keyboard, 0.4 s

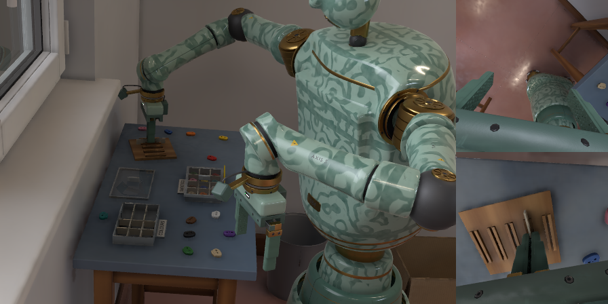R -165 841 1856, -1 100 0, -26 0 97, 1. L 98 678 1061, 0 100 1, -39 0 92, 110. Base. Camera 868, 3 42 91, 100 -7 0

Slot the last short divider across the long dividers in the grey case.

R> r9 s1 x1
